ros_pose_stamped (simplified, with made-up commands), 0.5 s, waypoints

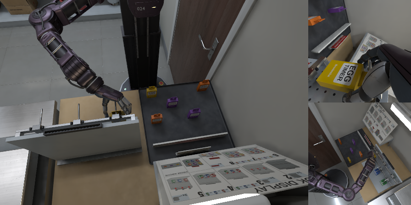R 612 -206 1178, 66 -2 -75, 4 100 1, 63, tips 13 1 105, 18 77 106, 3 77 105, -11 77 102, -23 78 91. Base. Camera 887 -150 1768, -44 13 -89, 21 98 4
pose: {position: {x: 0.6121, y: -0.2064, z: 1.1785}, orientation: {x: 0.023, y: 0.935, z: -0.003, w: 0.355}}
gripper: {position: 0.0626}
thumb: {thumb_x: 0.0127, thumb_y: 0.0015, thumb_z: 0.1046}
index: {index_x: 0.0178, index_y: 0.0767, index_z: 0.1057}
middle: {middle_x: 0.0031, middle_y: 0.0767, middle_z: 0.1055}
ring: {ring_x: -0.0107, ring_y: 0.0771, ring_z: 0.1024}
little: {little_x: -0.0229, little_y: 0.0782, little_z: 0.0905}
base: {forward: 0.0000, left: 0.0000, turn_left: 0.000}

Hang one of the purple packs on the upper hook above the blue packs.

pose: {position: {x: 0.5952, y: -0.2067, z: 1.1887}, orientation: {x: 0.023, y: 0.935, z: -0.003, w: 0.355}}
gripper: {position: 0.0625}
thumb: {thumb_x: 0.0129, thumb_y: 0.0008, thumb_z: 0.1046}
middle: {middle_x: 0.0030, middle_y: 0.0764, middle_z: 0.1055}
ring: {ring_x: -0.0106, ring_y: 0.0773, ring_z: 0.1024}
little: {little_x: -0.0227, little_y: 0.0780, little_z: 0.0910}
base: {forward: 0.0002, left: 0.0001, turn_left: 0.000}
